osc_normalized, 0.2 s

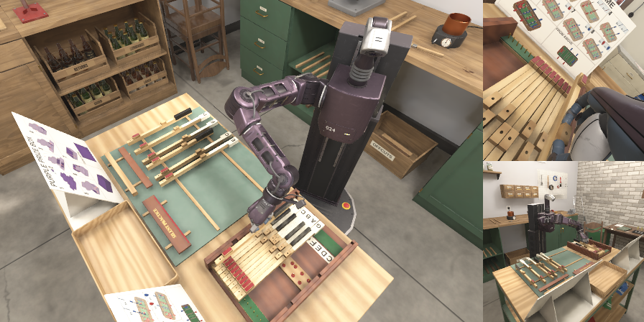R 565 -118 106, -1 0 -100, 91 -41 0, 11, tips 14 22 91, 15 54 92, 6 38 54, -8 35 48, -18 34 44. Base. Camera 967 8 967, -56 -27 -78, -44 90 0

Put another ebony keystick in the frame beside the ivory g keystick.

[0.135, 0.263, 0.001, -0.001, 0.003, 0.006, 1.00, 0.000, 0.000, 0.000, 0.000, 0.000, 0.000, 0.000, 0.000, 0.000, 0.000, 0.000, 0.000, 0.000, 0.000, 0.000, 0.000, 0.000, 0.000]
